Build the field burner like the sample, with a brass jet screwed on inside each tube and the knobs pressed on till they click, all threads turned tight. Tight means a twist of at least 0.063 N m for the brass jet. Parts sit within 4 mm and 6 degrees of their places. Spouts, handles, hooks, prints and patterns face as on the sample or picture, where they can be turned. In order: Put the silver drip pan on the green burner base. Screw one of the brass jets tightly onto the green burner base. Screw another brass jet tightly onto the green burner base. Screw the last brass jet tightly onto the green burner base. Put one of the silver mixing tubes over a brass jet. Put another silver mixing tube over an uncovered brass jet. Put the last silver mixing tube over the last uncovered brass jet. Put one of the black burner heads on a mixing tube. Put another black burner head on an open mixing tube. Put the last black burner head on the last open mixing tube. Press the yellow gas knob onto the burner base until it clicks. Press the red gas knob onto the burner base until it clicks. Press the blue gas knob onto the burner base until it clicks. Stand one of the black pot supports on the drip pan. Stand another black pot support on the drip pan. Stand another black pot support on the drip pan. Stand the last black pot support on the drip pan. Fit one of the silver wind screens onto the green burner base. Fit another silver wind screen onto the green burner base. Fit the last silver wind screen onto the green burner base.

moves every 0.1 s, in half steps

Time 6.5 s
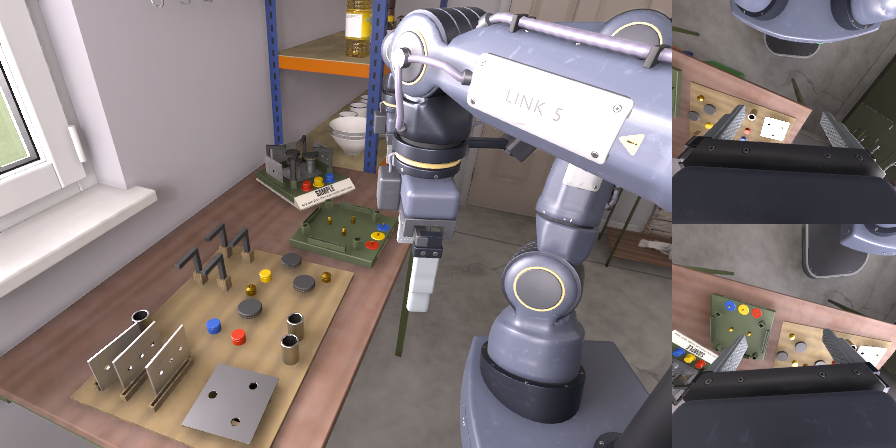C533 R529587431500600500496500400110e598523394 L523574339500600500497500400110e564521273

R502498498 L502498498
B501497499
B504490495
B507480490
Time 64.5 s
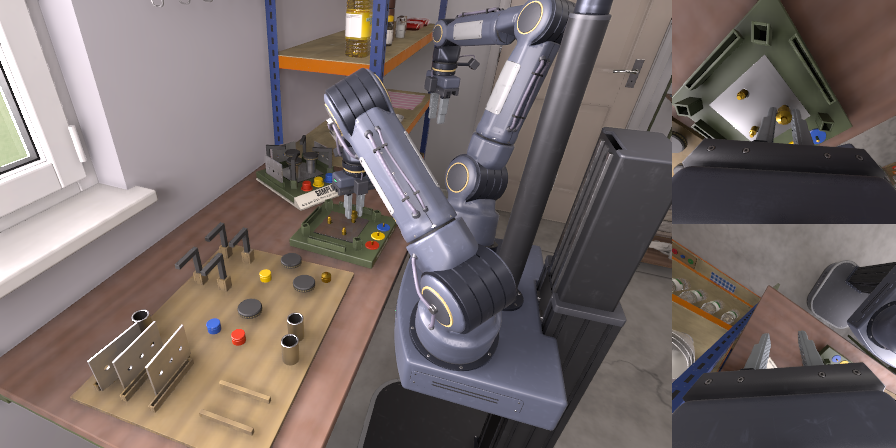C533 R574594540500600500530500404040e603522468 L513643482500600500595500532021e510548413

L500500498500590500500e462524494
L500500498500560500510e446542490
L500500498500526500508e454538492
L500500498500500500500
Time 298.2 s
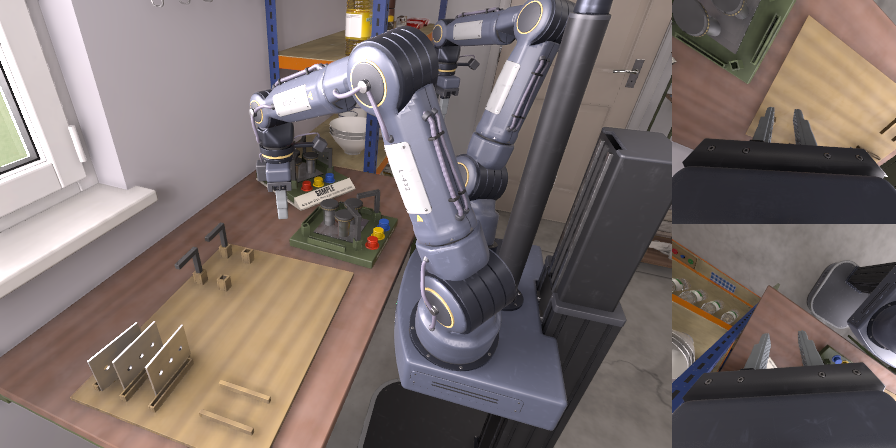C533 R574595540500600500530500404040e603522468 L471616438503600501515501401027e518528383

L441504479500462502500
L441504479500462500500
L439504479500460500500
L439506479500460500500
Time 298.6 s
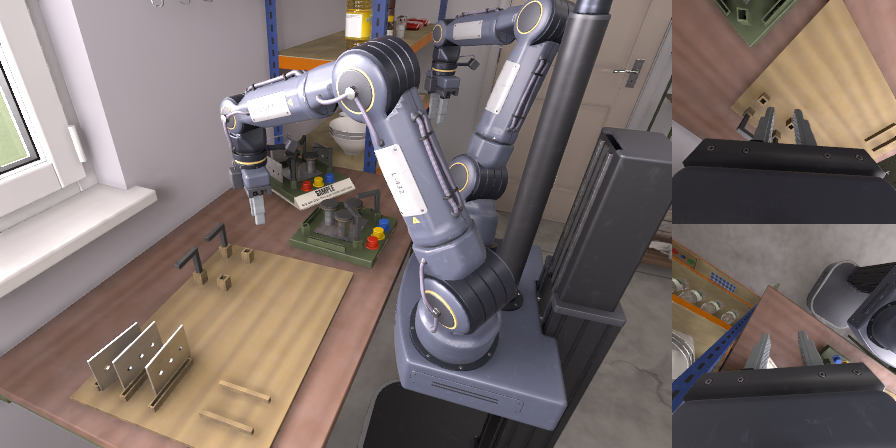C533 R574594540500600500530500404040e603522468 L457617434502600501543500410027e514531385

L439506479500462500500
L441504479502462502500
L439504479502460502500
L439504477500462500500
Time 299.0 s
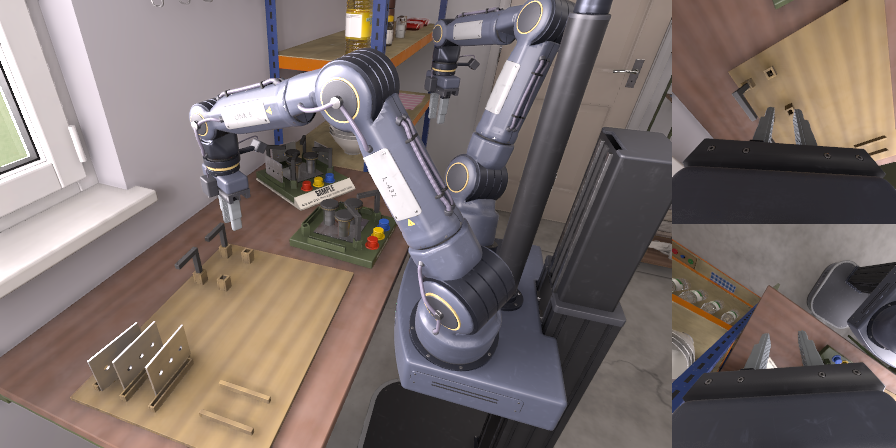C533 R574594540500600500530500404040e603522468 L444618430502600502567501426027e508535388

L441506479500462500500
L441506479500462502500
L441504479500462500500
L441508481500462500500
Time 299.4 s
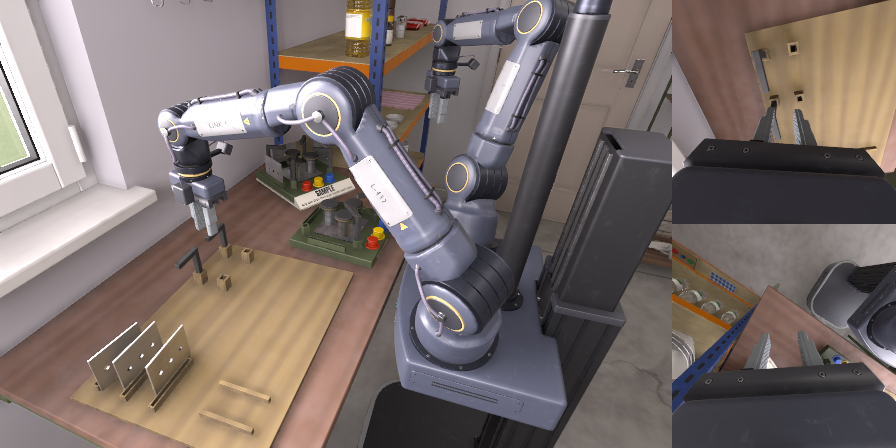C533 R574594540500600500530500404040e603522468 L432620425501600502585500447027e501541391

L449516482500460500500
L463522486500464502500
L482524491502476502500
L496520496502488500500
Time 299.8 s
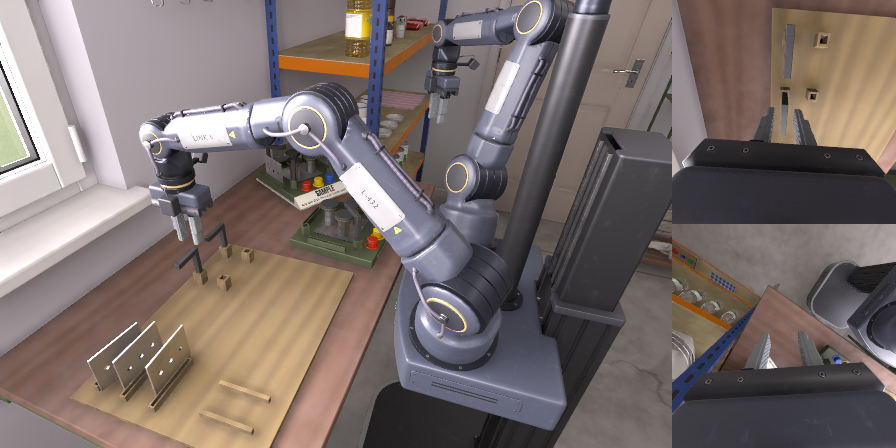C533 R574594540500600500530500404040e603522468 L425625423500600503594501467027e495547393

L500512498500496500500
hold
L502500498
hold
hold
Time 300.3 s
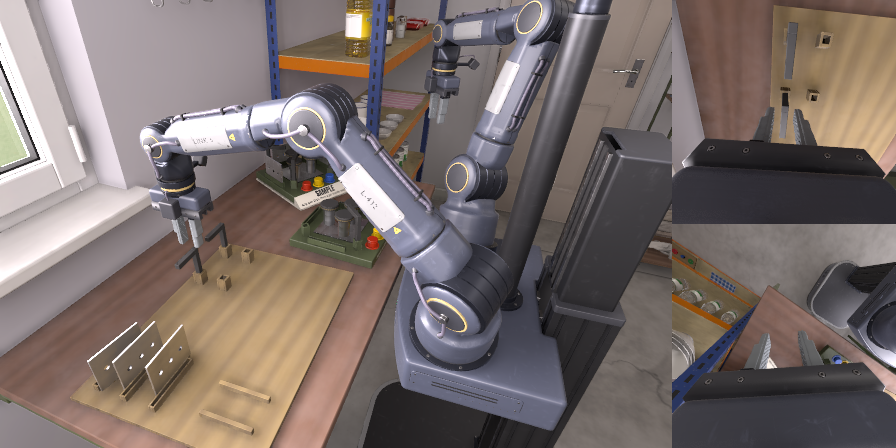C533 R574594540500600500530500404040e603522468 L425626423500600503595500468027e495547393

L502514498502500500500
L504530496504500500500
L504542496504500500500
L502544498
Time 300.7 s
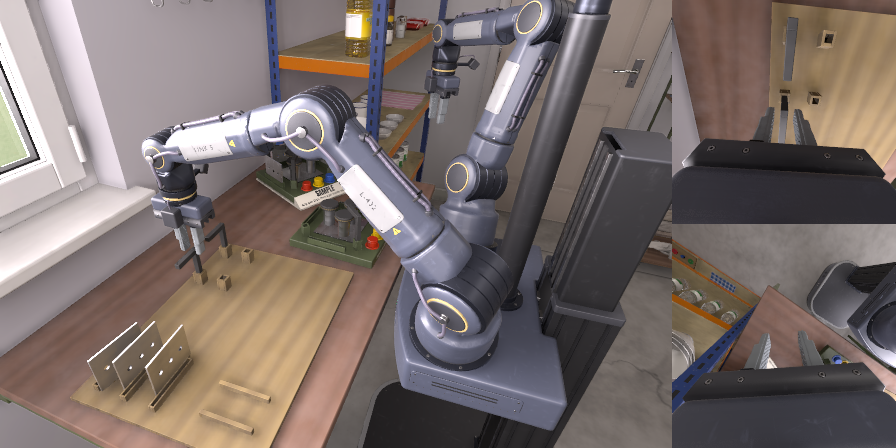C533 R574594540500600500530500404040e603522468 L425631423501600505595501468027e494548393

L502544500
L502538500
L502526500
L502514498
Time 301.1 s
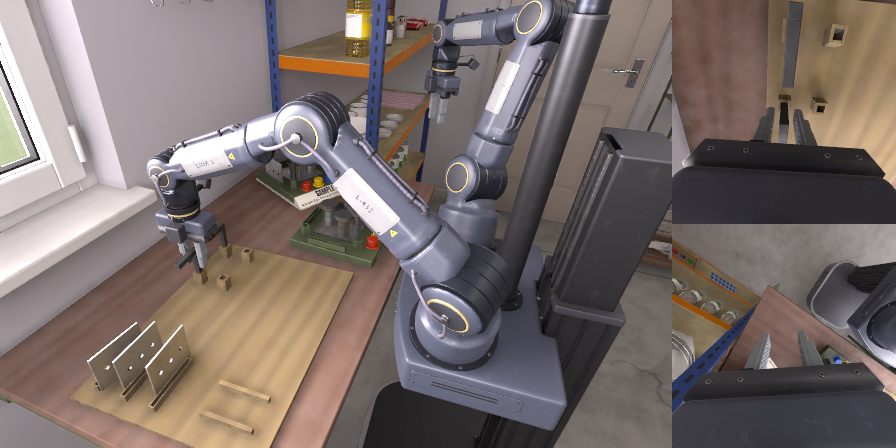C533 R574594540500600500530500404040e603522468 L425640423501600505595501468027e492551394

L502506498
L502502498
hold
L500500498500500500473
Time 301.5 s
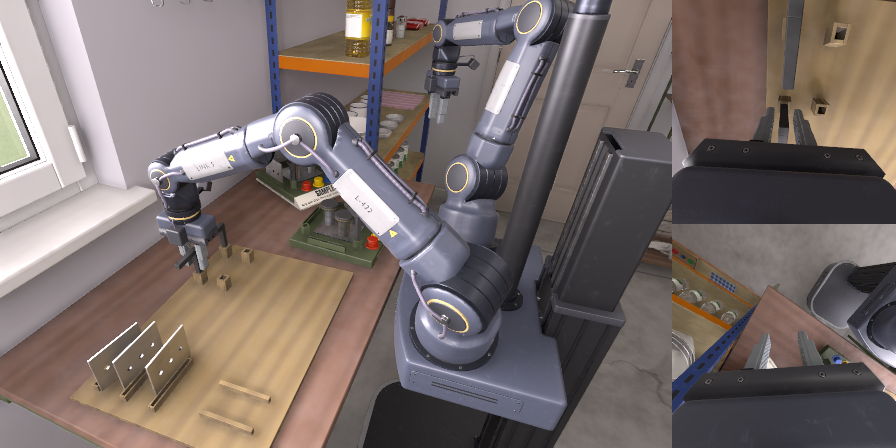C533 R574594540500600500530500404040e603522468 L425641423501600505595501468027e492551394

hold
hold
hold
hold
hold
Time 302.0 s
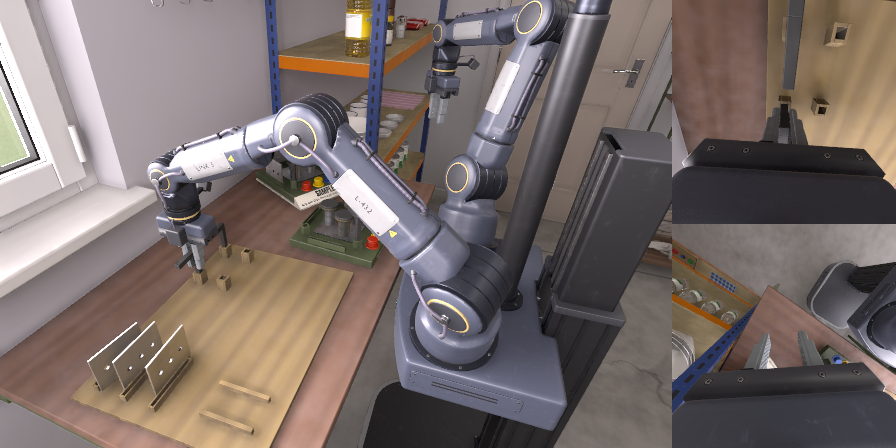C533 R574594540500600500530500404040e603522468 L425641423501600505595501468011e492551394

L502488498
L502474498
L502458496
L502450496
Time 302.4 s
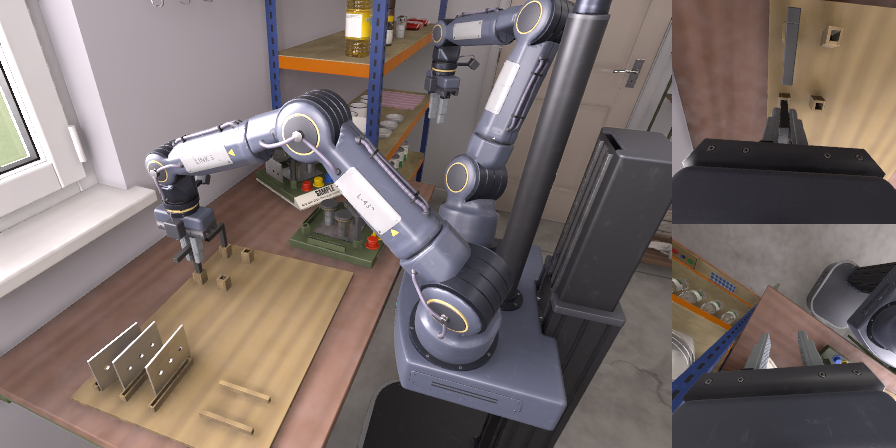C533 R574594540500600500530500404040e603522468 L425635423501600505595501468011e493550393

L502452498500508500500
L502462500500522500500
L506474502500534500500
L510482504502538500500
